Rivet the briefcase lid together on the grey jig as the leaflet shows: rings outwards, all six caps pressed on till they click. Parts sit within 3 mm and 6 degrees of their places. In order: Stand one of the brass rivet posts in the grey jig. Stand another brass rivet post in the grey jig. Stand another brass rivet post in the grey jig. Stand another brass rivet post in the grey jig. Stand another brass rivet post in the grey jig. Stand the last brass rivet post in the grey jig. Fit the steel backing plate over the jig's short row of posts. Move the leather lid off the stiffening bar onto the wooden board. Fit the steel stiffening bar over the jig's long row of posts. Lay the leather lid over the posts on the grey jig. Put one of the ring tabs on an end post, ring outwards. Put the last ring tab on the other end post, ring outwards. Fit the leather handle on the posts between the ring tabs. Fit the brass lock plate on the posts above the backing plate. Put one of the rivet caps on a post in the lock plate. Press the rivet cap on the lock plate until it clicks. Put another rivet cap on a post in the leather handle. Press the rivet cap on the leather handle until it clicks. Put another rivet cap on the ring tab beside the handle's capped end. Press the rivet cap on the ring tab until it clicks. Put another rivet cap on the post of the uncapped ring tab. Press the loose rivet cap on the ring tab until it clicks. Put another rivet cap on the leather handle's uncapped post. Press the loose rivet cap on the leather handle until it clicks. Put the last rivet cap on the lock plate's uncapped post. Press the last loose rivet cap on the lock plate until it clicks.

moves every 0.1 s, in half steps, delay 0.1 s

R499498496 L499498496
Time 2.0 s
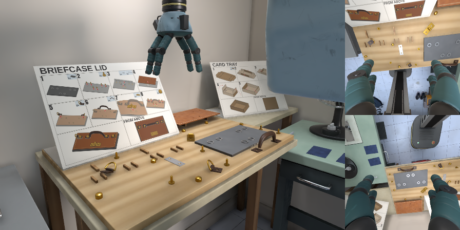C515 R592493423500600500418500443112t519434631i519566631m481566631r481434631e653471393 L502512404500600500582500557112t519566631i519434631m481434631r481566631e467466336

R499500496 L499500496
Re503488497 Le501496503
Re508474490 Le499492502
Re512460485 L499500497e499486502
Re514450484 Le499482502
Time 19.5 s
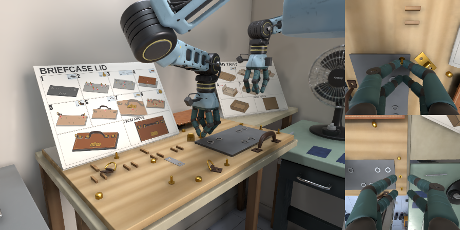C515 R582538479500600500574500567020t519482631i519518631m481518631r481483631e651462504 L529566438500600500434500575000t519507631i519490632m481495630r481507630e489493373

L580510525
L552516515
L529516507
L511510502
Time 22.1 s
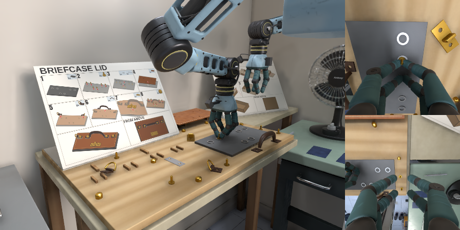C515 R582538479500600500574500567020t519482631i519518631m481518631r481483631e651462504 L543570443500600500433500574000t519507631i519491631m481495630r481507630e498498384

hold
L499500496
L499496496
L499496498
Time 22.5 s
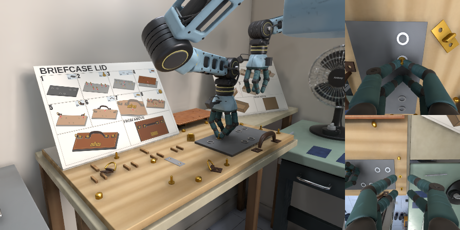C515 R582538479500600500574500567020t519482631i519518631m481518631r481483631e651462504 L543570443500600500433500574000t519507631i519491631m481495630r481507630e498498384

hold
hold
L501502497
L501504497
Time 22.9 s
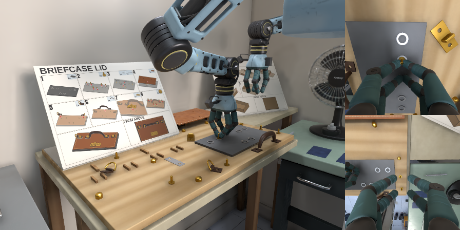C515 R582538479500600500574500567020t519482631i519518631m481518631r481483631e651462504 L543570443500600500433500574000t519507631i519490631m481495630r481507630e498498384

L501506497
hold
hold
hold
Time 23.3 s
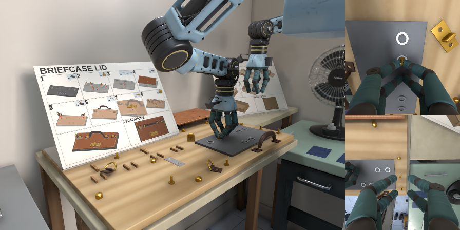C515 R582538479500600500574500567020t519482631i519518631m481518631r481483631e651462504 L543570443500600500433500574000t519507631i519491631m481495630r481507630e498498384

R493502500 Lt500497498i500506497m500504498r500496498
R485504506 Lt500499500i500499500m500501500r500501500
R469512514 L499500496t500502500i500498500m500498500r500502500
R456516521 L498496497t500504500i500496500m500496500r500504500
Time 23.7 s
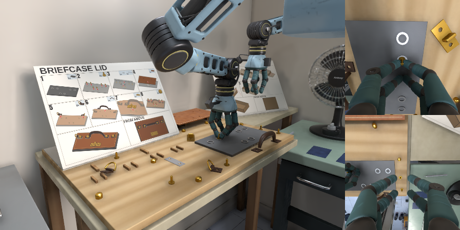C515 R579539480500600500574500567020t519482631i519518631m481518631r481483631e648463504 L543570443500600500433500574003t518508632i519489631m481494631r481508631e498498384

R446522528 L498488494t500511500i500490500m500489500r500510500
R444522529 L499476488500498500500t500511499i500490499r500508500
R452520526 L496466466500488500500t500507500i500495500r500507501
R464514518 L492464440500474500500t500502500m500496500r500503500
